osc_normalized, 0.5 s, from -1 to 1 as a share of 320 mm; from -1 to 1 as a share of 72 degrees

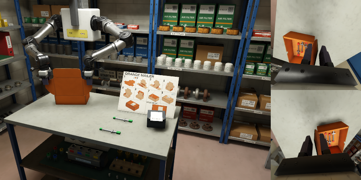R 558 0 192, -3 -1 -100, -95 -30 4, 25. L 453 304 191, -3 -2 -100, 94 35 -4, 25. Base. Camera 1759 1065 759, -88 -27 -39, -30 95 2

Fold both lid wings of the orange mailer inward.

[0.000, 0.000, 0.000, 0.000, 0.000, 0.000, 0.79, 0.000, 0.000, 0.000, 0.000, 0.000, 0.000, 0.69, 0.000, 0.000, 0.000]
